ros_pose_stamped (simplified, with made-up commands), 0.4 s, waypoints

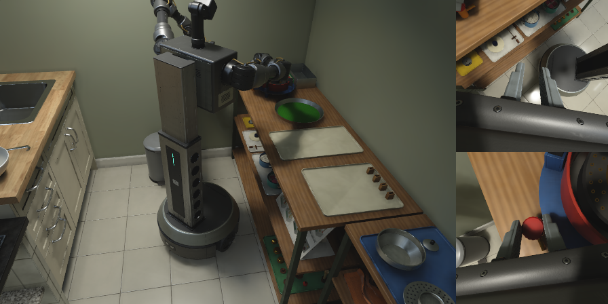R 664 67 77, 49 35 -80, 58 -82 0, 32. L 450 248 196, -2 -64 -77, -100 3 -1, 24. Base. Camera -1062 -1050 1061, 63 48 -62, 62 -78 2
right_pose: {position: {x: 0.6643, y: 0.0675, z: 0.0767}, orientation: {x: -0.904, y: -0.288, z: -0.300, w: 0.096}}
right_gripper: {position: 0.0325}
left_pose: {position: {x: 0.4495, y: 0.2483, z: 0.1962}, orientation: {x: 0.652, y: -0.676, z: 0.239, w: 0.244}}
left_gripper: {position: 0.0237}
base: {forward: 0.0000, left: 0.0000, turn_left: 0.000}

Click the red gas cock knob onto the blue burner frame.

right_pose: {position: {x: 0.6639, y: 0.0673, z: 0.0798}, orientation: {x: -0.904, y: -0.288, z: -0.301, w: 0.096}}
right_gripper: {position: 0.0465}
left_pose: {position: {x: 0.4491, y: 0.2482, z: 0.1960}, orientation: {x: 0.652, y: -0.677, z: 0.240, w: 0.244}}
